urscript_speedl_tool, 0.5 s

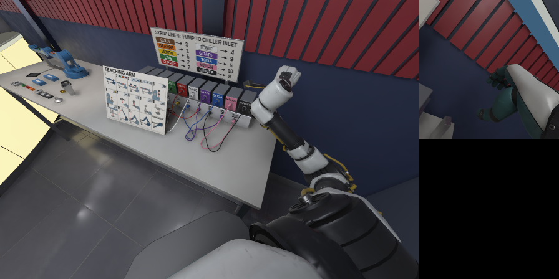R 303 299 559, 40 72 57, 35 -69 63, 60, tips 15 9 125, 21 84 125, 4 84 125, -13 85 122, -27 87 109. Base. Head -25 48. Camera 600, 1 76 65, 100 -1 0

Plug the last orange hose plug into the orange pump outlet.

speedl(in_tool([0.019, 0.004, 0.120, 0.46, 0.02, -0.15]), a=5)
rq_move(95)
set_thumb([0.000, 0.000, 0.000])
set_index([0.000, 0.000, 0.000])
set_middle([0.000, 0.000, 0.000])
set_ring([0.000, 0.000, 0.000])
set_little([0.000, 0.000, 0.000])
set_base([0.000, 0.001, 0.000])
set_head([0.00, 0.00])
